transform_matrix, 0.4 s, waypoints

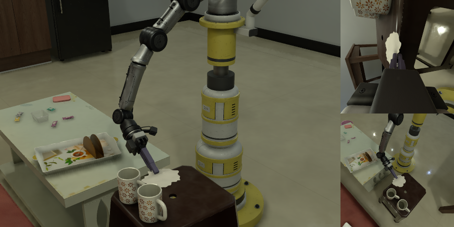R 480 200 481, 6 87 -50, -2 -50 -87, 2. Camera 1159 1208 1241, -54 -73 -42, -80 61 -3
matrix: 0.998 -0.024 0.058 0.480 -0.063 -0.498 0.865 0.200 0.008 -0.867 -0.498 0.481; gripper: 0.002

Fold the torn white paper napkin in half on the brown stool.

matrix: 0.998 -0.025 0.059 0.480 -0.062 -0.586 0.808 0.189 0.015 -0.810 -0.587 0.502; gripper: 0.000
